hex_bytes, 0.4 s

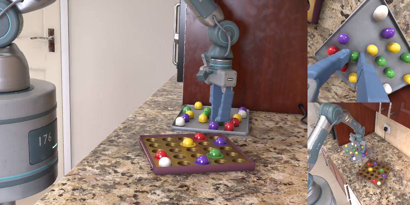R 197 336 1250, -1 100 0, -35 0 94, 24. Camera 361, 1 23 97, 100 -2 0

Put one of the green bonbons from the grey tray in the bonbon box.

7FC7FF7CC800800800BD9
